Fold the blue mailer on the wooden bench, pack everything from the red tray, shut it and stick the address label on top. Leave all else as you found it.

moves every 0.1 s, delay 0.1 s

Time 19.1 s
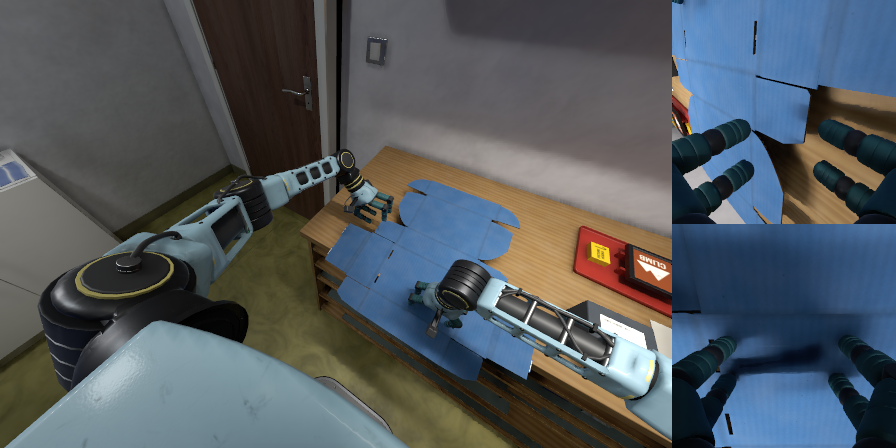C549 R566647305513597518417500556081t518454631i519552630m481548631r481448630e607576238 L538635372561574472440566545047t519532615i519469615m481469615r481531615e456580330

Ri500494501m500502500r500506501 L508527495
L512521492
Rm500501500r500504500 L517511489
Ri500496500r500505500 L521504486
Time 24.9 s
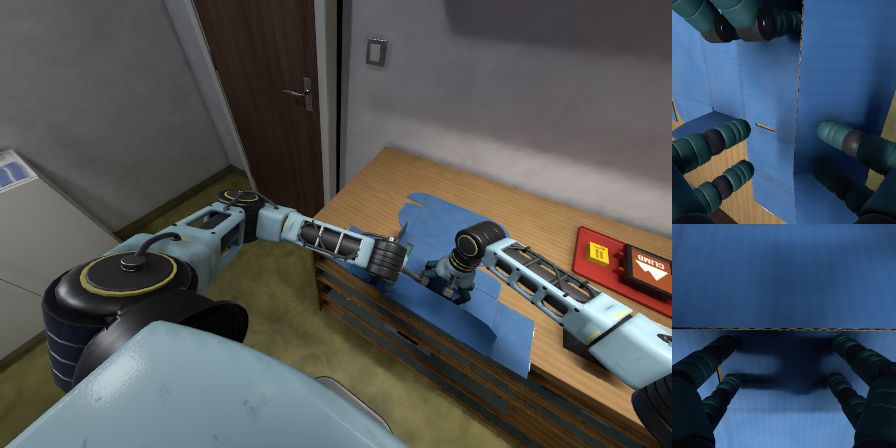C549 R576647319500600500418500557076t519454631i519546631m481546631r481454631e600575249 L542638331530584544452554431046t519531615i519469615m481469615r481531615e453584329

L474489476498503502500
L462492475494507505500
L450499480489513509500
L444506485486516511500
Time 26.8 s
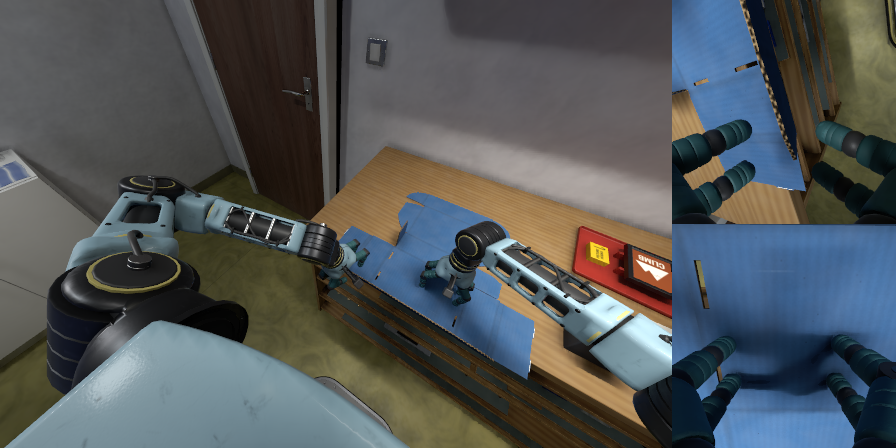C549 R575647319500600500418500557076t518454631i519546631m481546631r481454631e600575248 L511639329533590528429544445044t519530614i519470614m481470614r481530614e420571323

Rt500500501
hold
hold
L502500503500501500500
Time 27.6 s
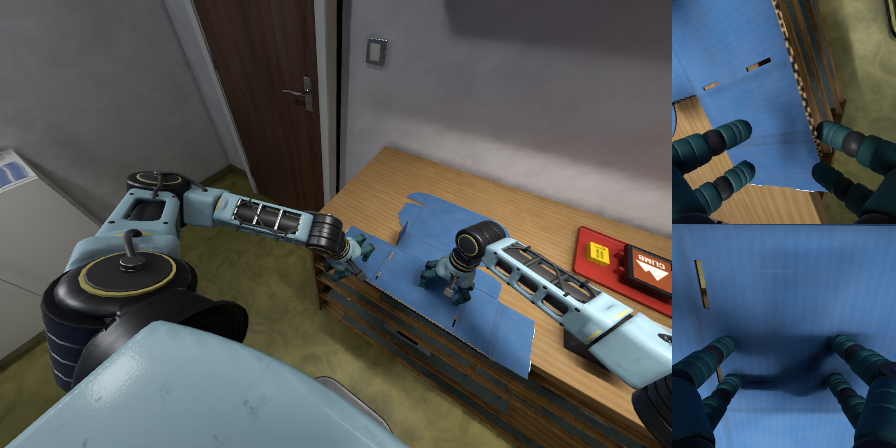C549 R575647319500600500417500556076t518454631i519546631m481546631r481454631e599574249 L517638336534591523419541457044t519530614i519470614m481470614r481530614e425570326

L546487511501534507500
Rr500503501 L548489501502534506500t500501500
Rm500503501 L547492490502534505500
L544494481502533504500
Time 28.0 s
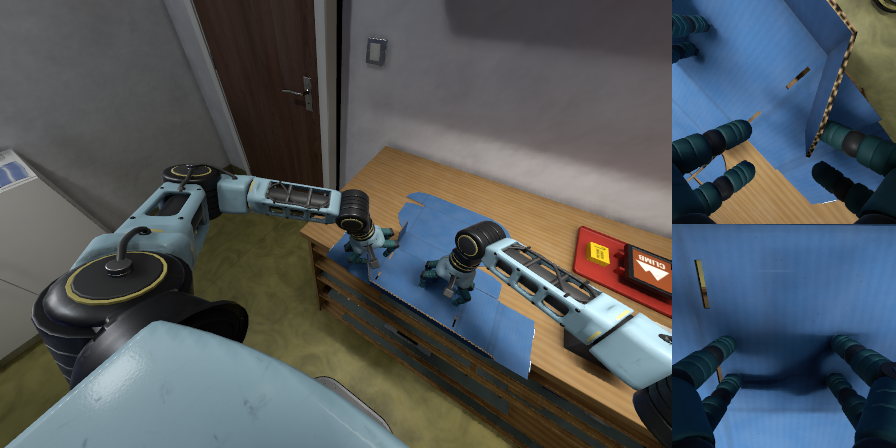C549 R575647318501600500417500556076t518454631i519546631m481546631r481454631e599574248 L533634337534594511406534494045t519530614i519470614m481470614r481530614e439571332

L538497472502533503500
L532500465501532502500
L523504459501530501500e525502502
Ri500500501 L516507456501526500500
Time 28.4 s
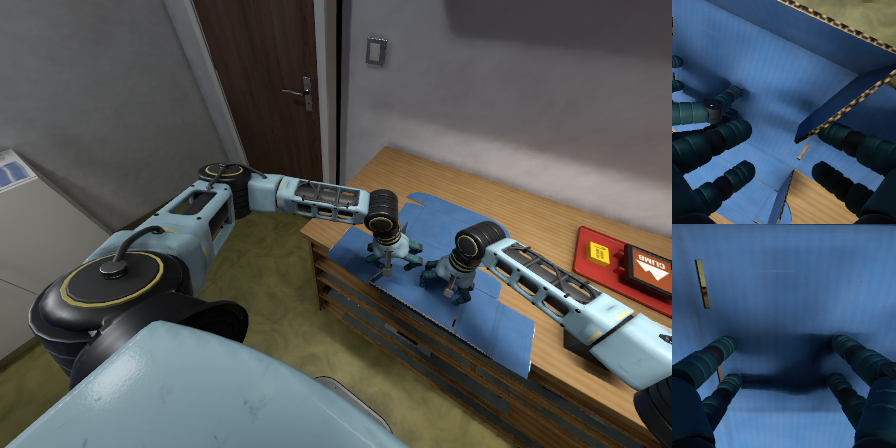C549 R575647319501600500417500556076t518454631i519546631m481546631r481454631e599574248 L544633328533595501409531527045t519530614i519470614m481470614r481530614e449572333

L508511456501520500500
L503514459500514500500
Rr500502500 L500512471499508500500
L499506487499503500500
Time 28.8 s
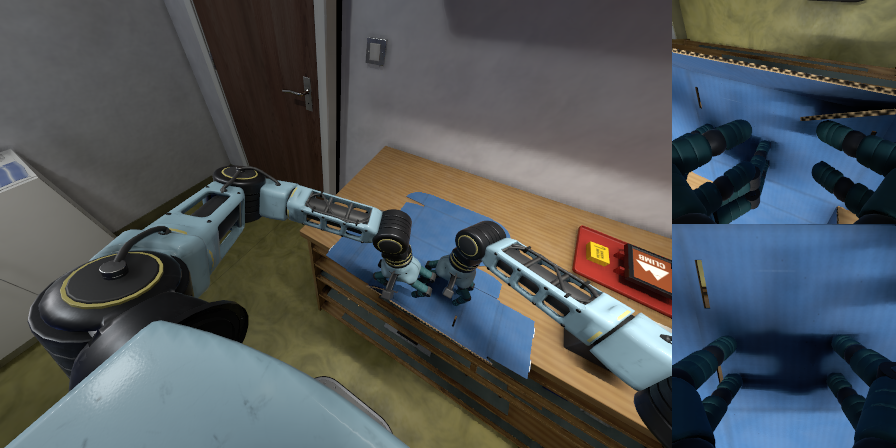C549 R575647319500600500417500556076t518454631i519547631m481546631r481454631e599574248 L546637312532595494418531549044t519530614i519470614m481470614r481530614e456574333

L498497512499494500500
L496490532499487500500
Ri500499500m500502500 L495487547500483501500t500501501
Rt501500501r500501501 L496487553501485502500t500496496i500504496m500504496r500496496
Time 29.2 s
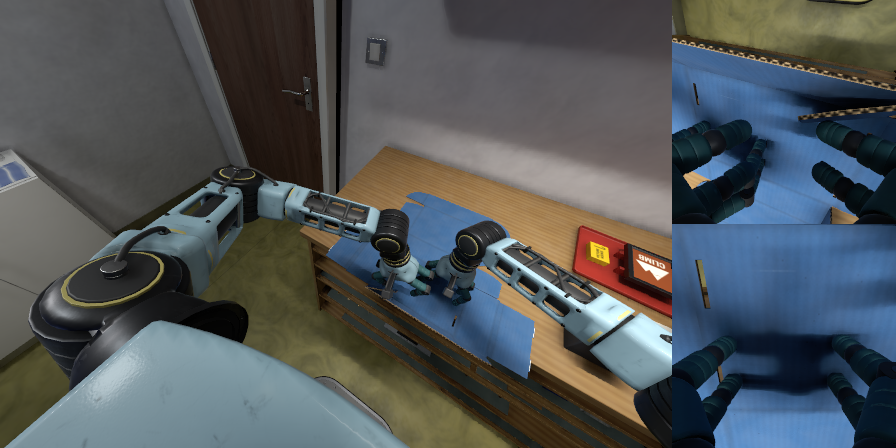C549 R575647319500600500417500556076t518454631i519547631m481546631r481454631e599574248 L545635319532595497413531539045t519530614i519470614m481470614r481530614e453573333

L499491558505497506500t500491495i500509495m500509495r500491495
L503495563508509511500i500509496m500509496r500491496
L510498565508514513500t500499500i500503499m500503499r500497499
L516500565506514512500t500493496i500511494m500511494r500489494e541489500
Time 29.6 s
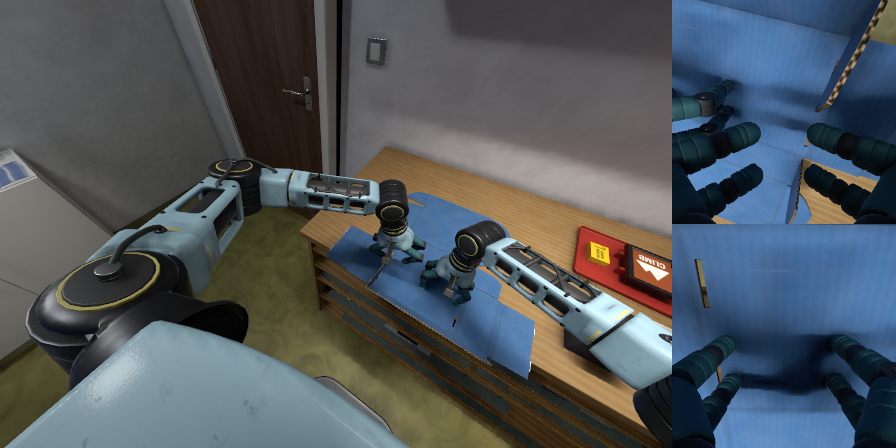C549 R575647319501600500417501556076t519454631i519546631m481546631r481454631e599574248 L545632340523597502412519544029t519523610i519478610m481478610r481522610e458569334

L520501564505511510500t500496498i500505497m500505497r500495497e548492496
Rr500502500 L523501563505510509500t500493496i500509495m500509495r500491495e555492491
L528499555507508508500t500501501i500497502m500497502r500503502e561494484
Rm500503500 L532498544509506507500t500502502e567492478
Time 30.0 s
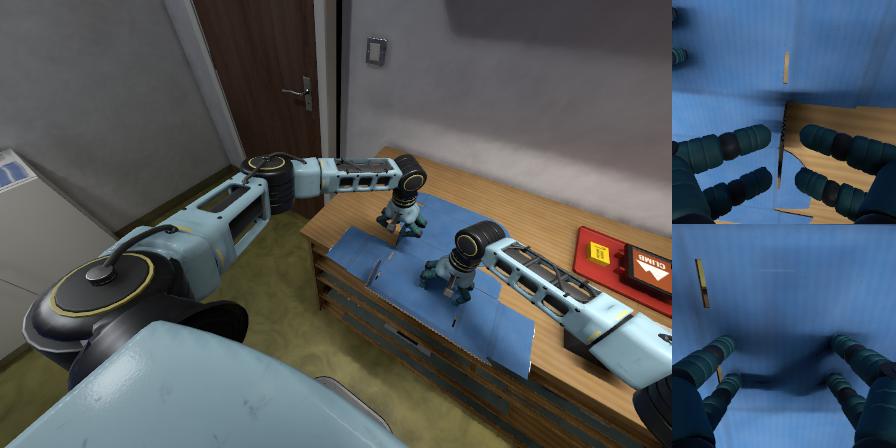C549 R575647318501600500417501556076t519454631i519546631m481546631r481454631e599574248 L551633360513599504417509554016t519517607i519485606m481485606r481515606e471567333

Rt499500500 L525497526509503505500
hold
L505499504
Rt500499500
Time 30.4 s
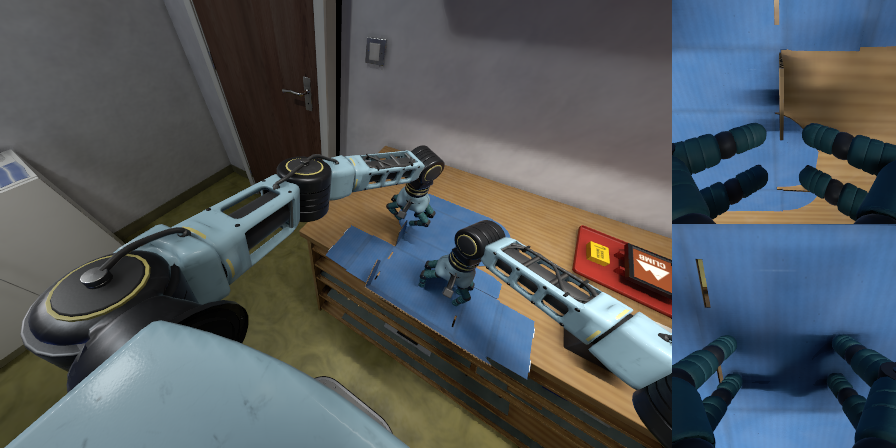C549 R575647318501600500417501556076t519454631i519547631m481546631r481454631e599574249 L558632369508599511418500558023t519520609i519480609m481480609r481519609e488565327

hold
Ri500499501m500503501 L501501500
hold
hold
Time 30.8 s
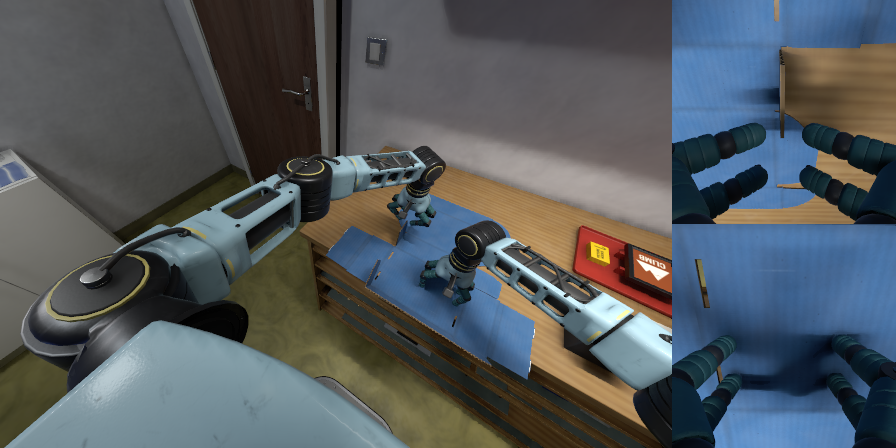C549 R575647318500600500417500556076t519454631i519546631m481546631r481454631e599574248 L559632369508599512418499558024t519520609i519480609m481480609r481520609e488565327

Ri500498501 L500501500
L499501500
Rr500501501
hold
hold
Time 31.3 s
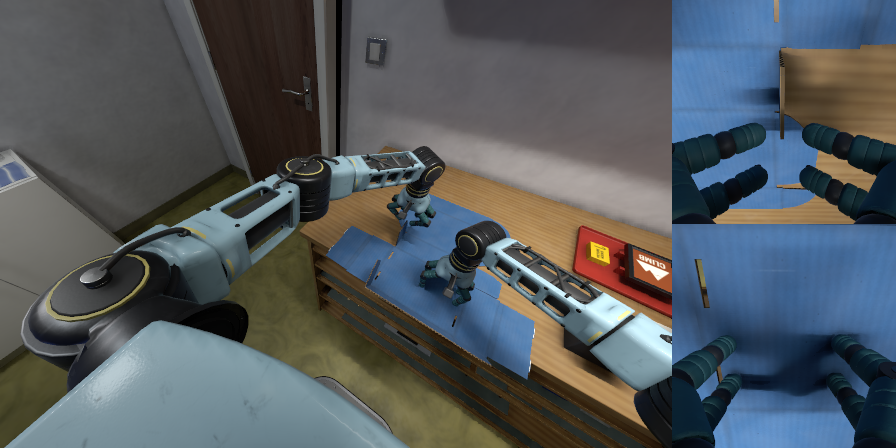C549 R575647318500600500417500556076t519454631i519546631m481546631r481454631e599574248 L558632369508599512418499558024t519520609i519480609m481480609r481520609e488565327

Rt499500500 L501512500
L501523500
L501531500
L500530500
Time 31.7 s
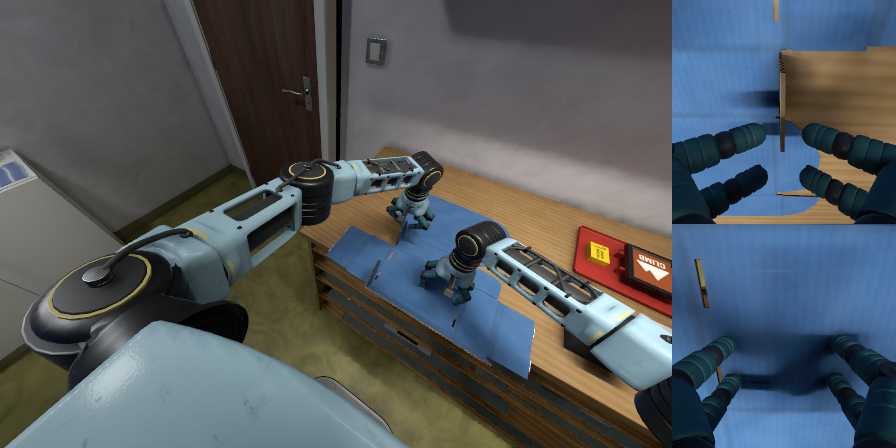C549 R575647319500600501417500556076t518454631i519546631m481546631r481454631e599574248 L558638369508599512418499558024t519520609i519480609m481480609r481520609e490568325

Rt500500501 L500521500
L500511500
hold
Rm500504500
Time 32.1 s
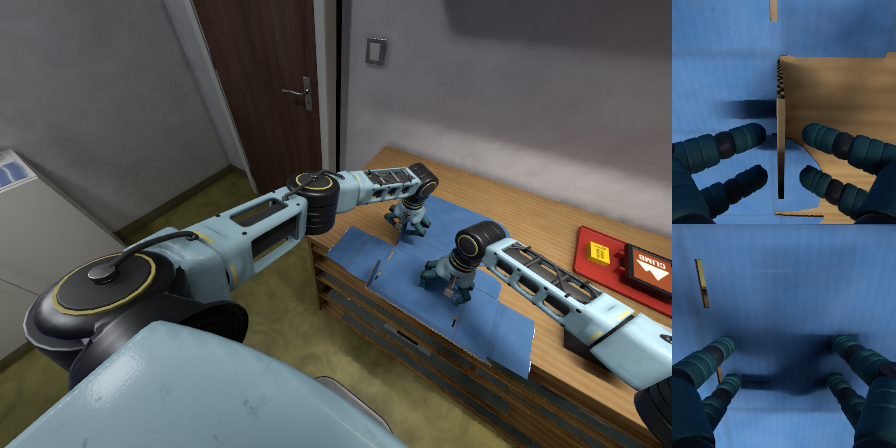C549 R575647319500600500417500556076t518454631i519546631m481546631r481454631e599574248 L558643369508599512418499558024t519520609i519480609m481480609r481520609e491570323

hold
Ri500498500r500501500 Lt500495500i500505500m500505500r500495500
hold
Lt500495500i500505500m500505500
Rm500504500 Lt500495500i500505500m500505500r500495500
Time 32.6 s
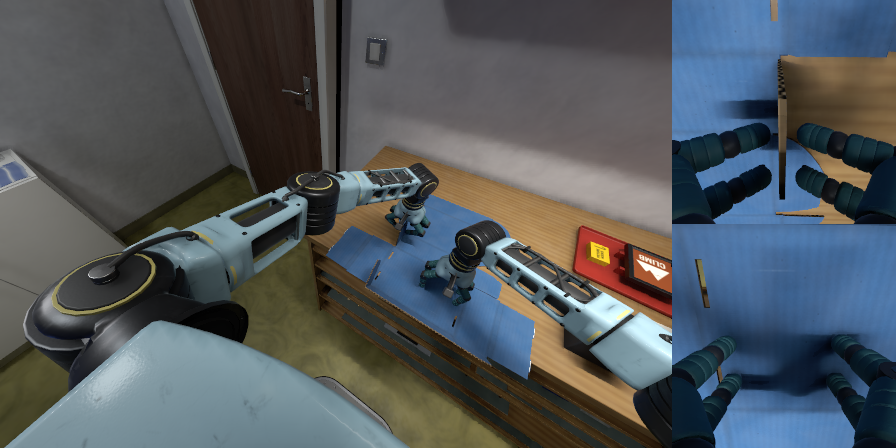C549 R575647318500600500417500556076t518454631i519546631m481546631r481454631e599574248 L558643369508599512418499558015t519515609i519484609m481484609r481515609e491570323

Lt500495500i500505500m500505500r500495500
Lt500495500i500505500m500505500r500495500
Rt501500500 Lt500495500i500505500m500505500r500495500
Lt500495500i500505500m500505500r500495500
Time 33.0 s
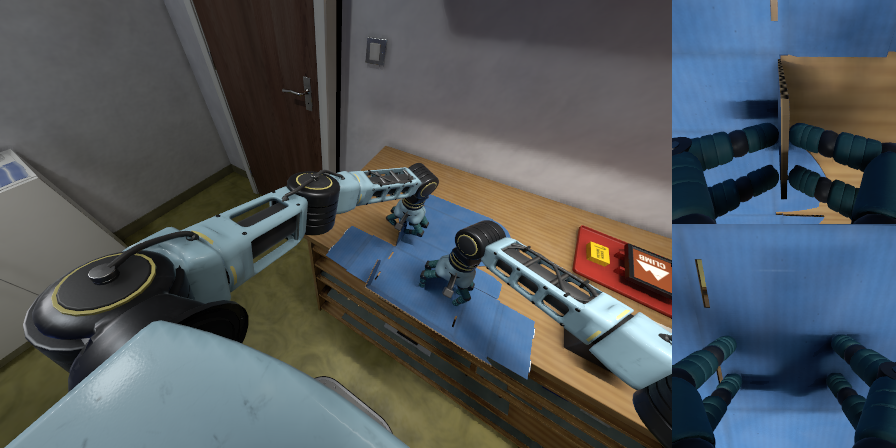C549 R575647318500600500417500556076t518454631i519546631m481546631r481454631e599574248 L558643369508599512418499558003t519509609i519490609m481490609r481510609e491570323

Lt500495500i500505500m500505500r500495500
Lt500499500i500501500m500503500r500497500
Lt500498498i500503497m500502498r500498498
Lt500497496i500506495m500504496r500496496
Lt500495495i500508493m500506494r500494494
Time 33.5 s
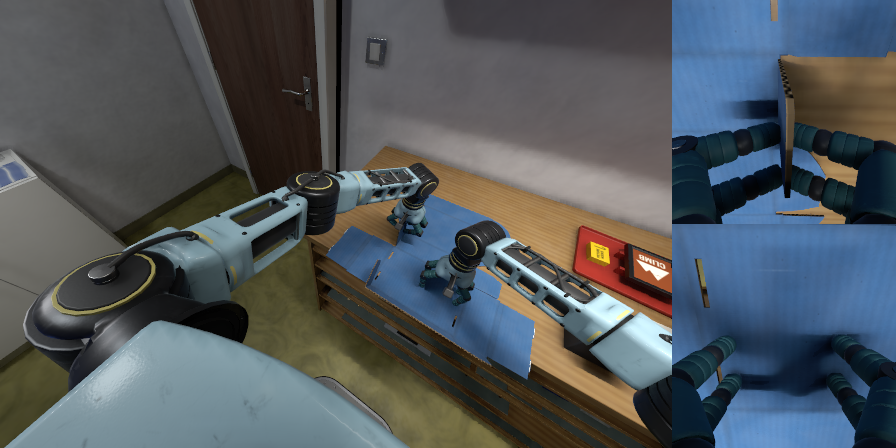C549 R575647319500600500417500556076t518454631i519546631m481546631r481454631e599574248 L558643369508599512418499558000t519507610i519491609m481493609r481507609e491570323

hold
Lt500495497i500508495m500506496r500494496
hold
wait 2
L497496492
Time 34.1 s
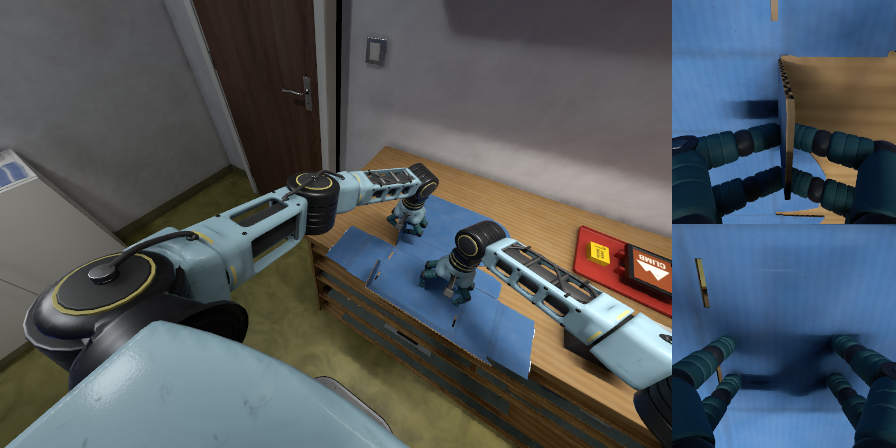C549 R575647318500600500417500556076t519454631i519546631m481546631r481454631e599574248 L558643369508599512418499558000t519506609i519492609m481494608r481506607e491570323

L492491484
Ri500497501 L487486478
L484485477500500500500
L483485475502500498500
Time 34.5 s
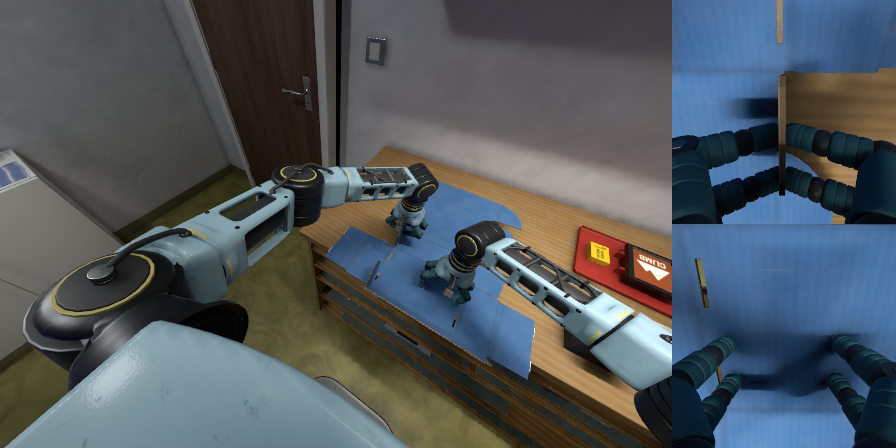C549 R575647318500600500417500555076t519454631i519546631m481546631r481454631e599574248 L555639363508599513418499558000t519506609i519492609m481494608r481506607e481569329

L482487474505500496500
Rm500504500r500501501 L481491472507500495500t500495496i500509492e461493512
Rt501501500 L480496472508500494500
L480502471508501494500
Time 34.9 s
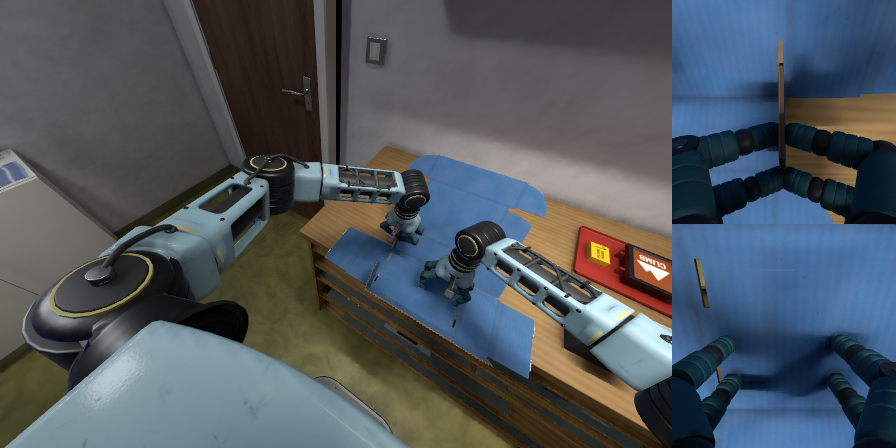C549 R575647318500600500416500555076t519454631i519546631m481547631r481454631e599574248 L549636354514597522418499557000t519506609i519492610m481495607r481505607e467567333

L481507472508501494500
L485512476506501495500
L489516482504500497500
Rm500503501 L493519489502500499500
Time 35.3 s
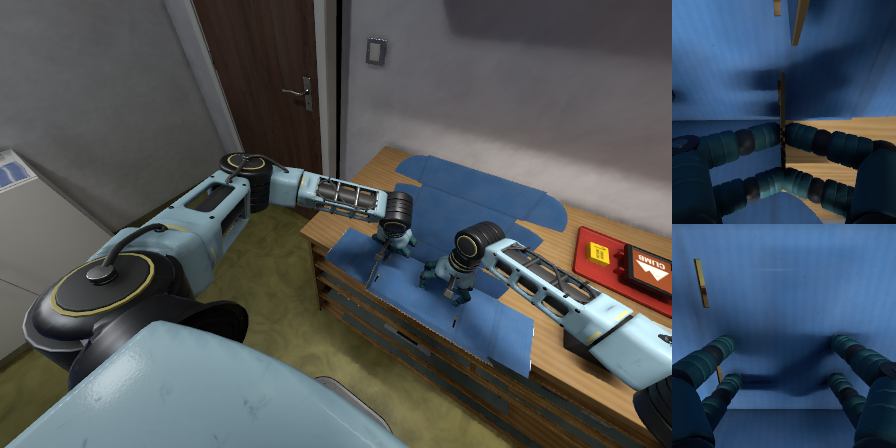C549 R575647318500600500416500555076t519454631i519546631m481547631r481454631e599575248 L544637348521593530418500558000t519506610i519492610m481495607r481505606e460568334

Rt500501501 L496521494r500495499
L499519497m500504500
Rm500502500 Li500508493m500505500r500495500
Rt500501500m500501500
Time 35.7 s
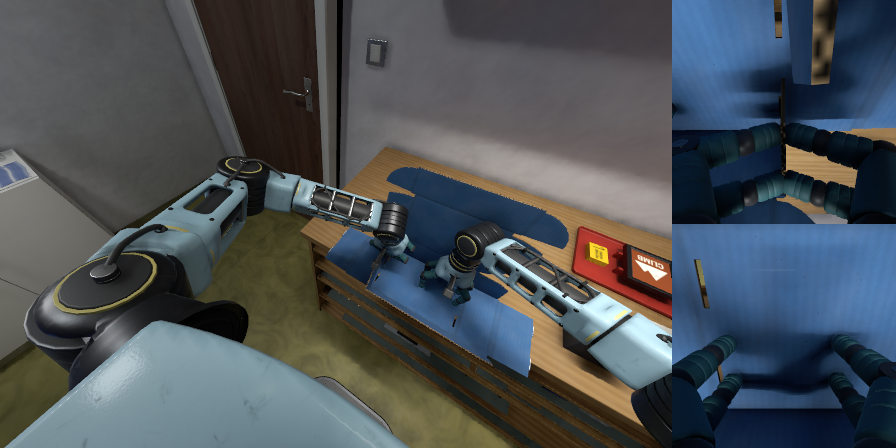C549 R575647319501600500417500555076t519454631i519546631m481548631r481454631e600575249 L544639346523592533418500558000t519506609i519492609m481495603r481506603e458570335

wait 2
R508500476502511500500
R515487454504520499500t500504497i500494497m500496498r500504496
R521474436507528499500t500512487i500487486m500489488r500513484
R523465436507530499500t500507489i500487484m500487486r500511486
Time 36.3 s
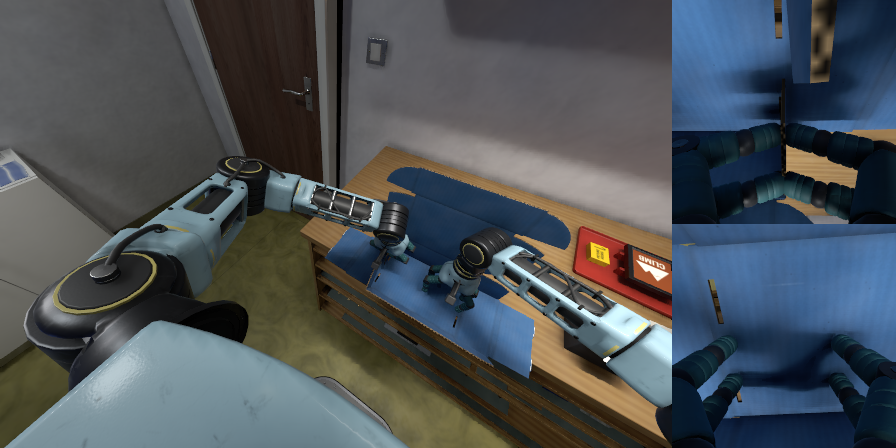C549 R578645309502600504425499566069t519457629i519542630m481546631r481457630e610573236 L543639345523592532418500558000t519506609i519493609m481494603r481506602e457569334

R534471453505533500500t500504491i500497491m500494491r500504491
R548481475502536501500t500504494i500497494m500495493r500503495
R562490494500539503500t500503499i500497499m500496499r500504499e511489474
R569494503499541504500t500510497i500484494m500483495r500516494
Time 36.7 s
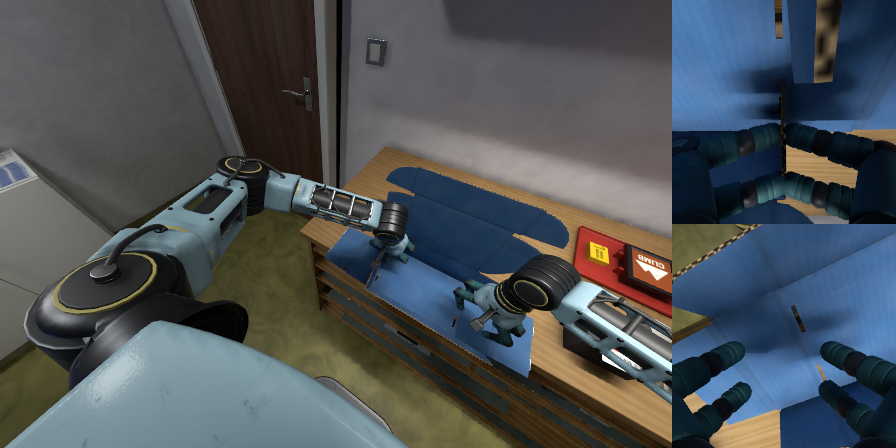C549 R588636295505599510452494587053t519465618i519534618m481536619r481466618e617570222 L543639346523592532418500558000t519506609i519493609m481495603r481506602e457570335

R572495508500542504500t500502499i500496499m500496499r500503499
R570496510500542504500t500506497i500492497m500492497r500508497
R559499512503540504500t500497500i500507501m500506499r500493501
R542503514507537503500t500497500
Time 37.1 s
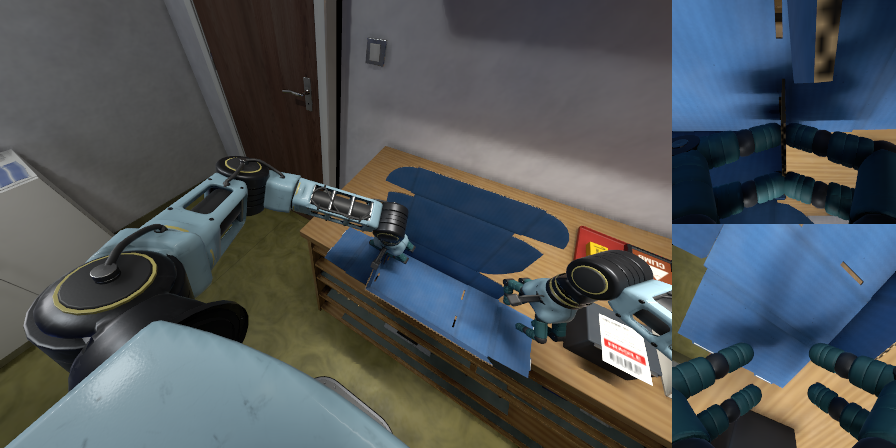C549 R615634297503600507506493600037t519472615i519525615m481526616r481475615e619568219 L543639346523592532418500558000t519506609i519493609m481495603r481506602e457569334

R514510518513533501500
R489516522519530499500r500497500
R472520524522528498500
R466520522522526498500e497515493
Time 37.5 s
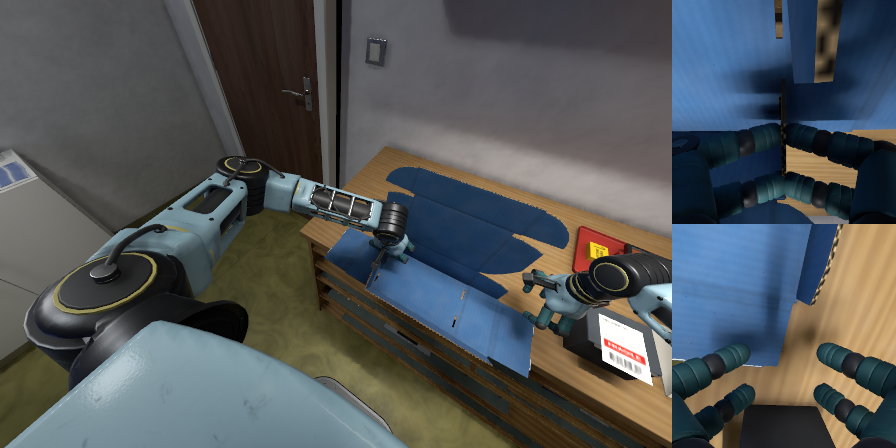C549 R619637304506598521545479587047t519468616i519532616m481532616r481469616e618572217 L543639346523592532418500558000t519506609i519493609m481495603r481506602e457569334

R469515509517517499500e499510490
R475511494510508499500
R479507484505502498500
R481507481503500498500
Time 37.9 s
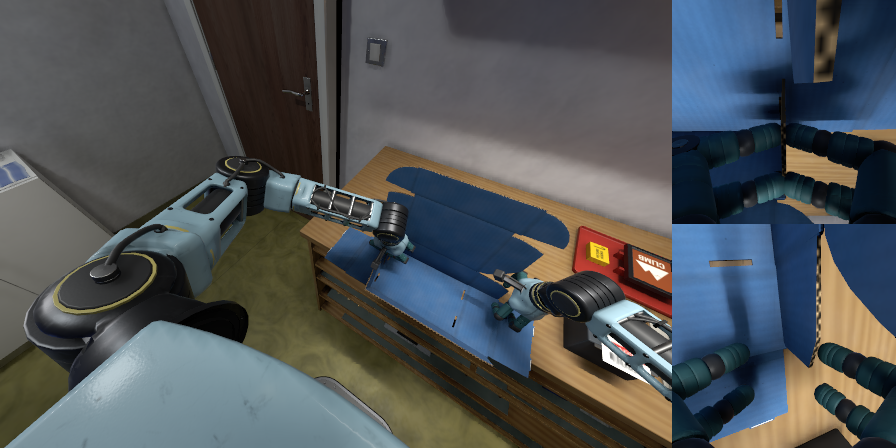C549 R610641306514592536560463571047t519468616i519532616m481532616r481468616e618574213 L543639346523592532418500558000t519506609i519493609m481495603r481506602e457569334

R479507482502500498500
R479507484502500498500i500499499
R485505489
hold
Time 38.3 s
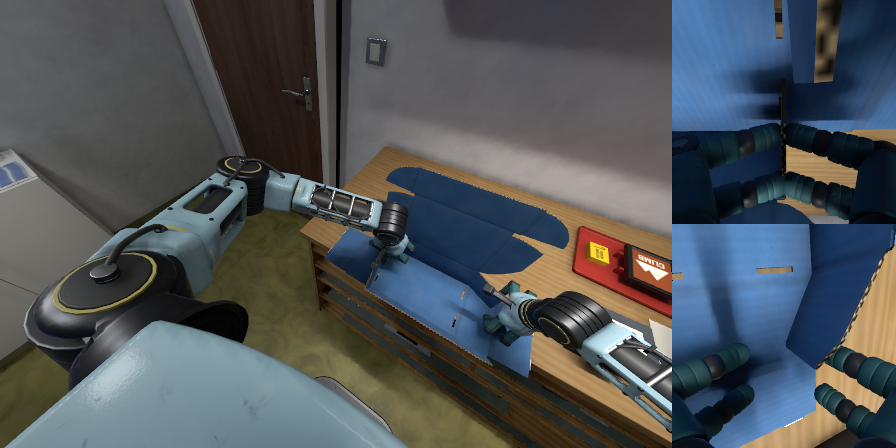C549 R603643300517591539559459569048t519468616i519533616m481532616r481468616e618576208 L543639346523592532418500558000t519506609i519493609m481495603r481506602e457569334

hold
hold
hold
hold
Ri500499499
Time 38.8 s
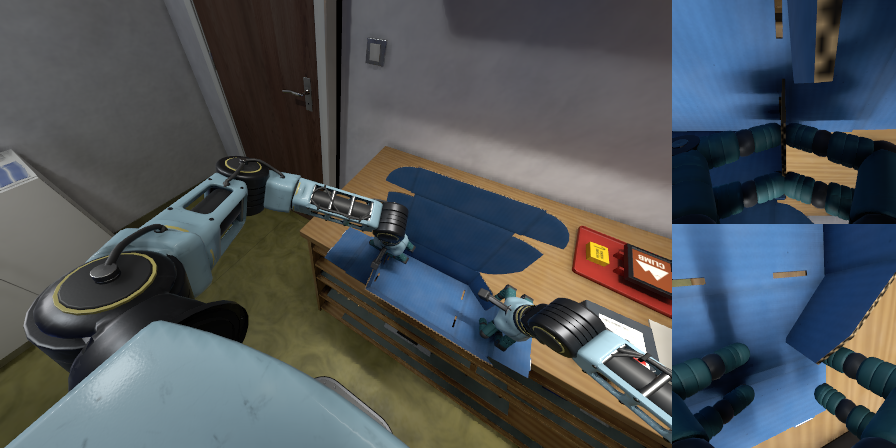C549 R602644299517591539559459569048t519468616i519532615m481532616r481468616e618576208 L543639346523592532418500558000t519506609i519493609m481495603r481506602e457569334

R501502502
R501503502
hold
hold
R501501501
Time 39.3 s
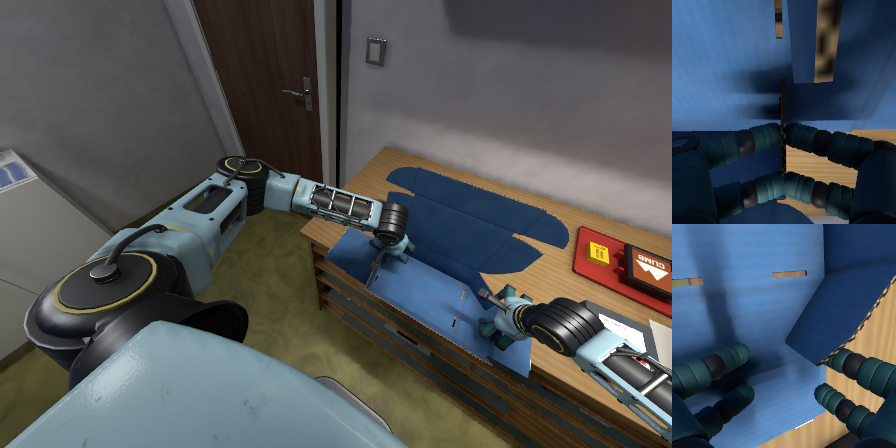C549 R602644299517591539559459569047t519468616i519531615m481532616r481468616e618576209 L543639346523592532418500558000t519506609i519493609m481495603r481506602e457569334

hold
Ri500501501
R491500500500500499500
R476500499501500497500
R463499503503500496500
R458498510503501495500
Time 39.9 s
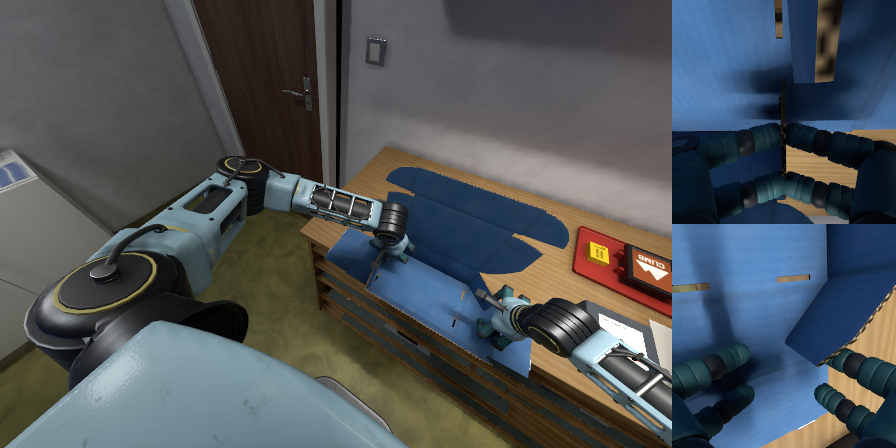C549 R599644299518590539559458569048t519468616i519532616m481532616r481468616e617577209 L543639346523592532418500558000t519506609i519493609m481495603r481506602e457569334

R461499520503501495500e488513532
R466500529503501495500e485512538
R474500537504500495500i500499499e483510540
R483500541503500496500
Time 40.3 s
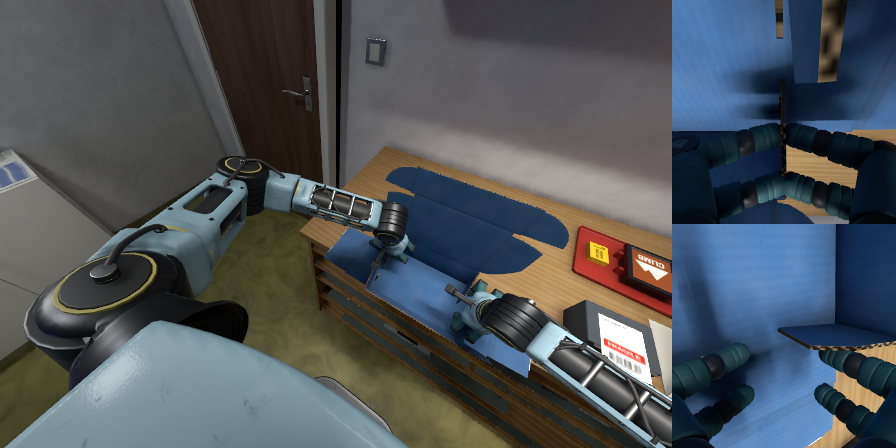C549 R584644306524587543557451567048t519468616i519532616m481532616r481468616e612582222 L543639346523592532418500558000t519506609i519493609m481495603r481506602e457570334

R491500538502500497500
R497500530
R502500507
R506500479500499502500t500501499i500499499m500498499r500501499
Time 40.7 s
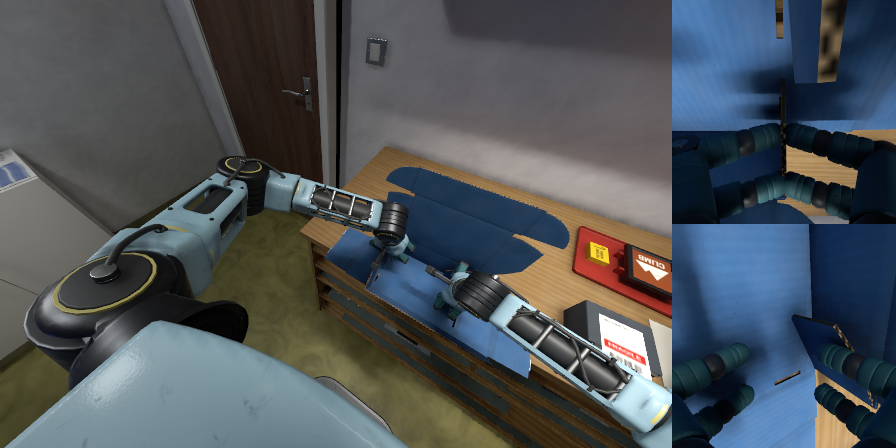C549 R581644317527585544555448565047t519468616i519531615m481532616r481468616e608584230 L543639346523592532418500558000t519506609i519493609m481495603r481506602e457569334

R515497460495496503500t500502499i500497499m500497499r500503499
R527490456489491504500t500504499i500493498m500493498r500507498
R540483460483485504500t500501499i500500499m500500499r500500499e525468464
R550476465478480504500i500502500
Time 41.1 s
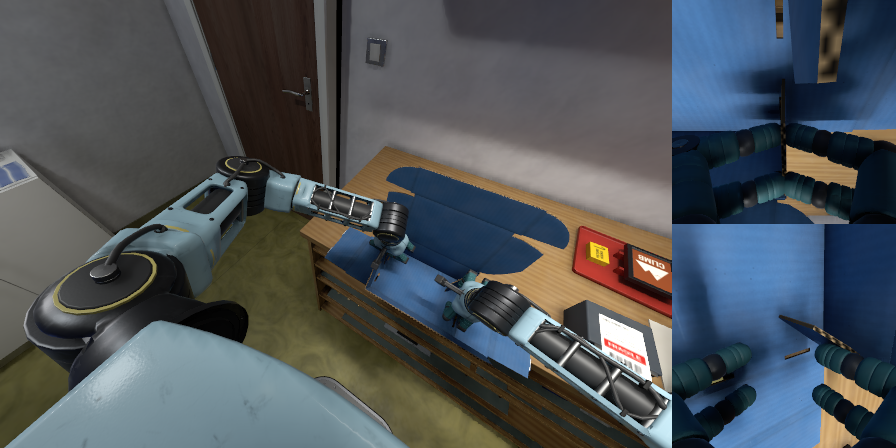C549 R587641306522589540552455572040t519471615i519527614m481528614r481472614e615578218 L543639346523592532418500558000t519506609i519493609m481495603r481506602e457570334

R544480462480477503500r500497500
R529491454485474500500m500501500
R510504444491472498500
R498513437496471495500
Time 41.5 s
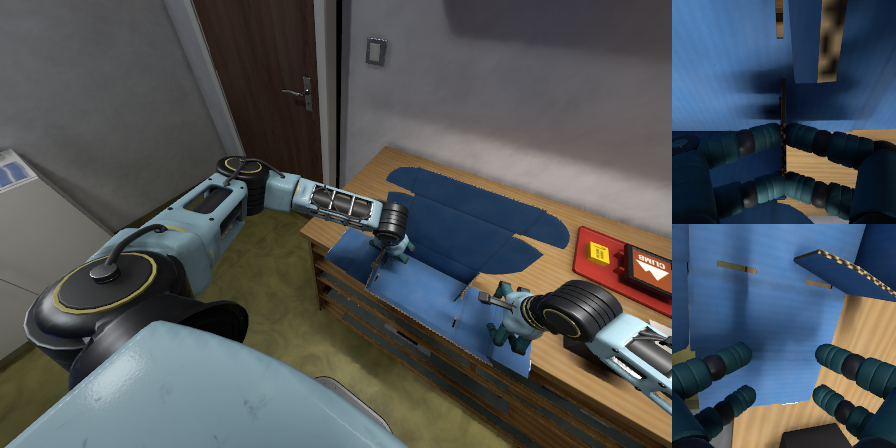C549 R600636291512596526529472591043t519470614i519530614m481530614r481470614e620569204 L543639346523592532418500558000t519506609i519493609m481495603r481506602e457569334

R488516445501478496500
R480516462506489498500
R473511486510504501500
R469507506514516503500
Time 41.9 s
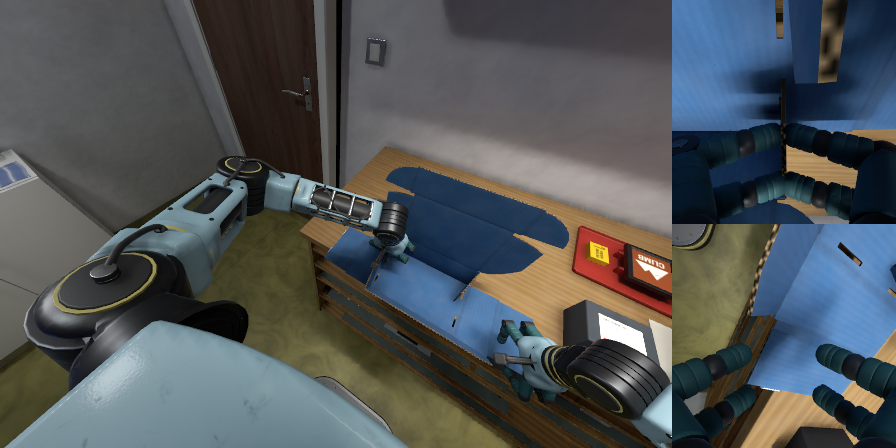C549 R596640275510595529506470595044t519470614i519530614m481530614r481470614e620567191 L543639346523592532418500558000t519506609i519493609m481495603r481506602e457569335

R476499522512513503500
R492489531505500501500
R502481538498484499500e505495527
R503478541495473497500e505490533
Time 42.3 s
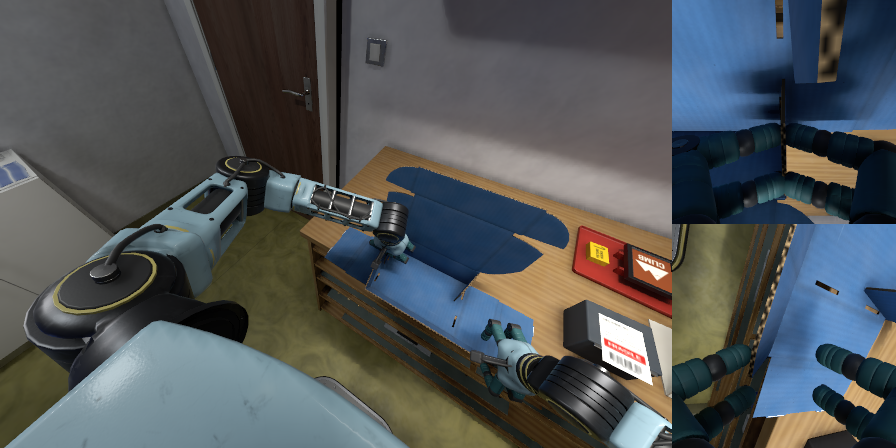C549 R589640281511591540516458590044t519470614i519530614m481530614r481470614e620571196 L543639346523592532418500558000t519506609i519493609m481495603r481506602e457569334

R494480542494468497500
R486483542495466496500
R477487539496467497500
R470491535497467497500
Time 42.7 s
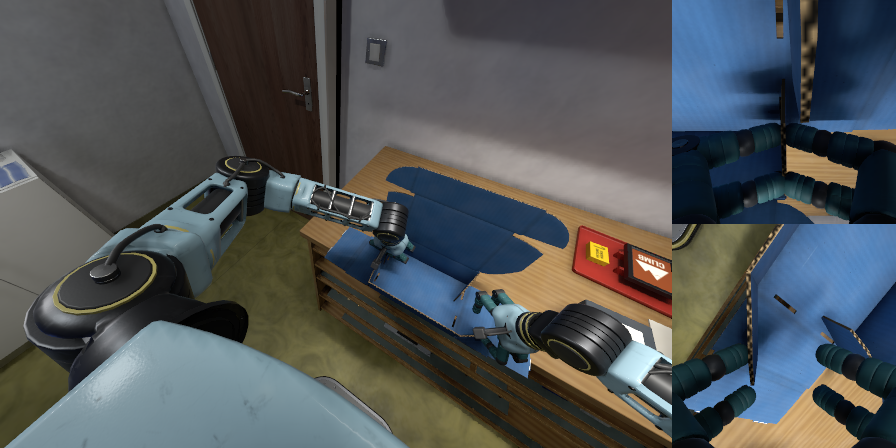C549 R586633295501593536479465591044t519469614i519530614m481530614r481470614e620569210 L543639346523592532418500558000t519506609i519493609m481495603r481507602e457569334

R463496528498468498500
R459500521499468498500
R457505513499470499500
R457509506500472499500
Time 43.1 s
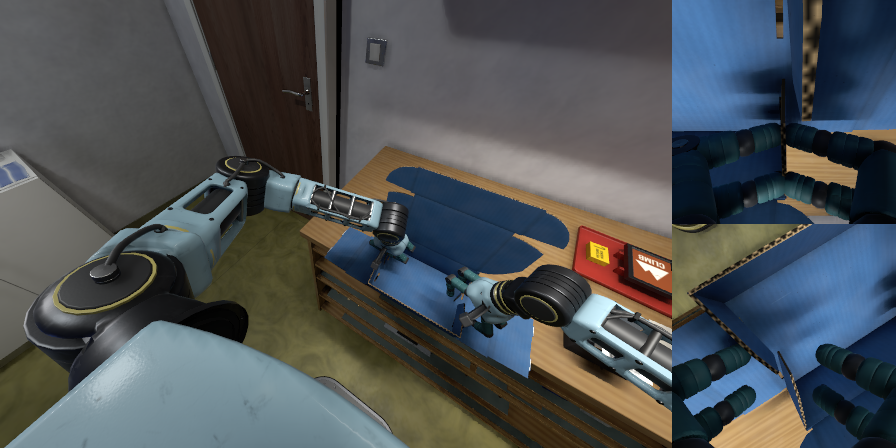C549 R573632304490594532445468577044t519469614i519530614m481530614r481470614e617570223 L543639346523592532418500558000t519506609i519493609m481495603r481507602e457569334

R458514500500478500500
R461518494501484500500e492508514
R471516492500490500500
R483510494
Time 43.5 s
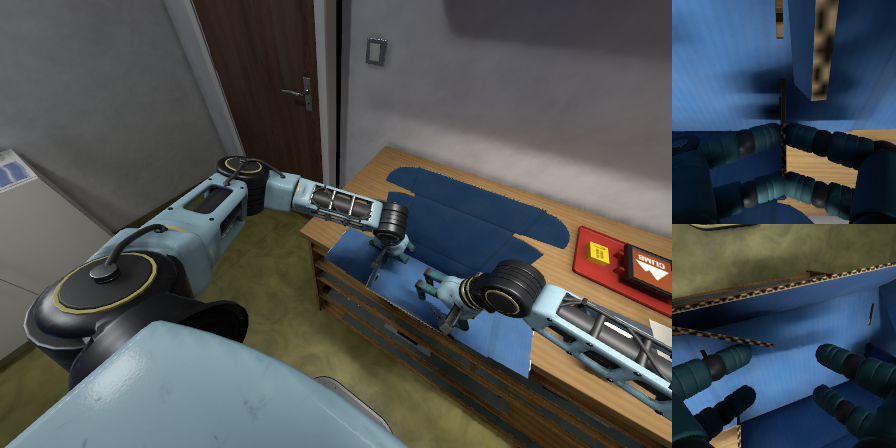C549 R558636303483594528427469560044t519470614i519530614m481530614r481470614e614573229 L543639346523592532418500558000t519506609i519493609m481495603r481506602e457569334

R504500499500503501500
R524492504500511501500
R540486508499516500500
R548484509498516499500t500501499i500498499m500498499r500502499
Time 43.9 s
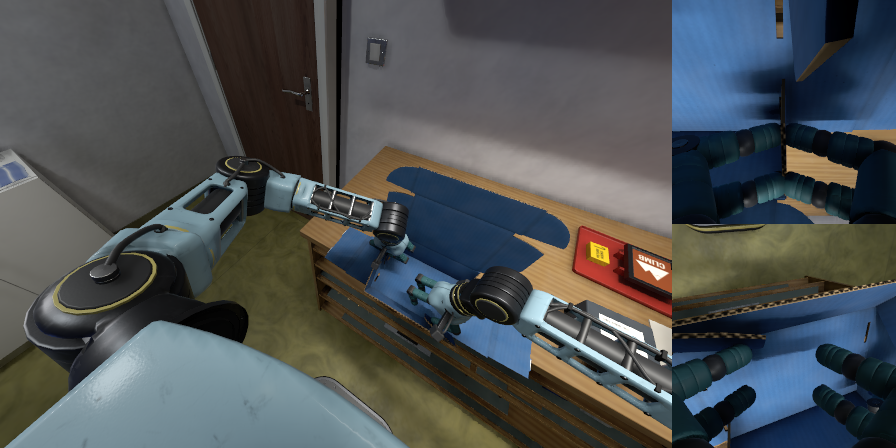C549 R560636303484594529430469564044t519470614i519530614m481530614r481470614e615571227 L543639346523592532418500558000t519506609i519493609m481495603r481506602e457569334

R551488505493507496500t500502499i500497499m500497499r500503499
R553494500487494492500t500507497i500489496m500489496r500511496
R545499496481483488500t500512494i500482491m500482491r500518491
R531500495478477487500t500499500i500501500m500501500r500499500
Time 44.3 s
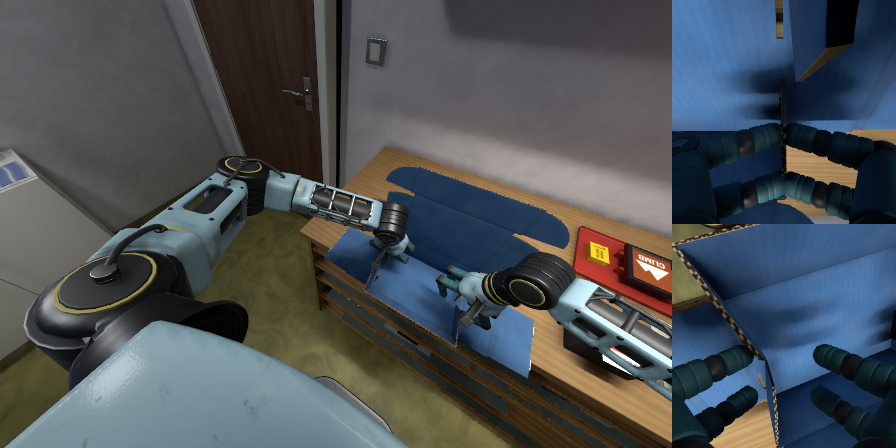C549 R578632304491598520431479570033t519475612i519524612m481524612r481476612e616567226 L543639346523592532418500558000t519506609i519493609m481495603r481507602e457569334

R516500496481480490500t500501498i500499498m500499498r500501498
R506500498488488494500t500494501i500509502m500509502r500491502
Ri500506501
Rt500497501
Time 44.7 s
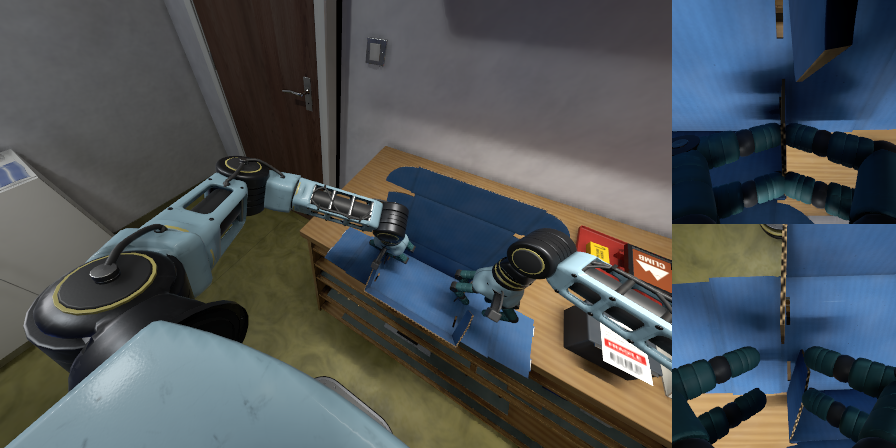C549 R584632302499600501417499556029t519476610i519522610m481522610r481478610e614565232 L543639346523592532418500558000t519506609i519493609m481495603r481506602e457569334

hold
hold
R498504503
R495510505
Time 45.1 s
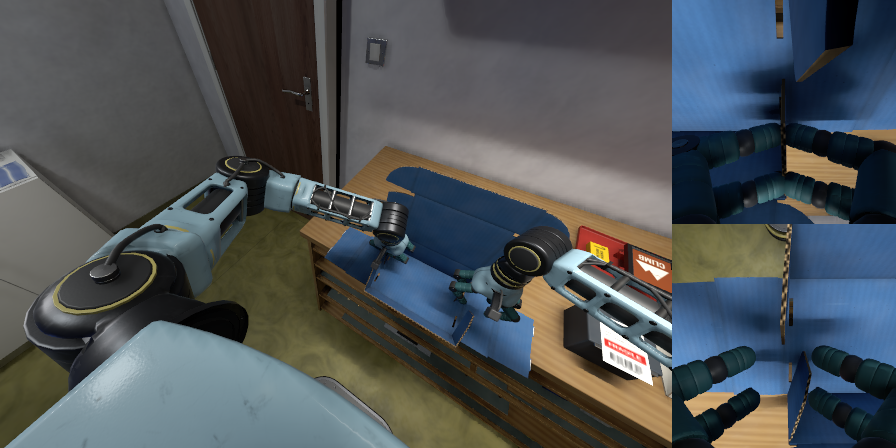C549 R584632302500600500417500556037t519473611i519527611m481526611r481474611e614565233 L543639346523592532418500558000t519506609i519493609m481495603r481506602e457569334

R495519506
R497527504
R499525502
R500516501e498503502
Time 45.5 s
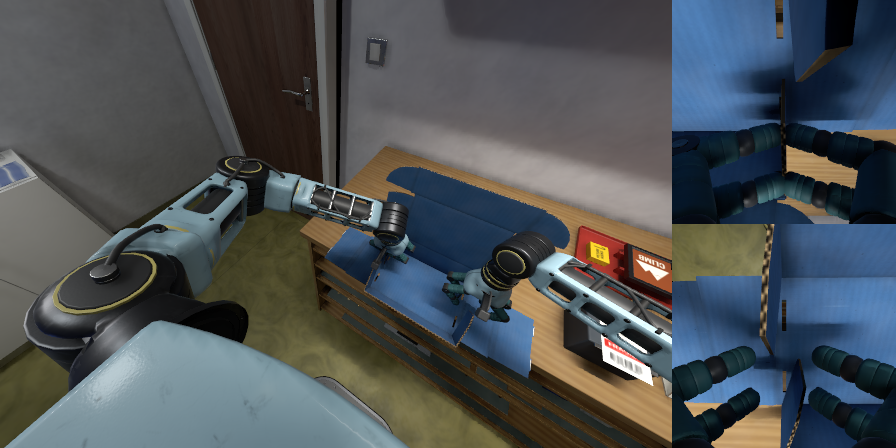C549 R583639303500600499417501556037t519473611i519527611m481526611r481474611e612568235 L543639346523592532418500558000t519506609i519493609m481495603r481506602e457569334

hold
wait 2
Rt500501499i500499499m500499499r500501499
Rt500503498i500497498m500497498r500503498
Rt500503498
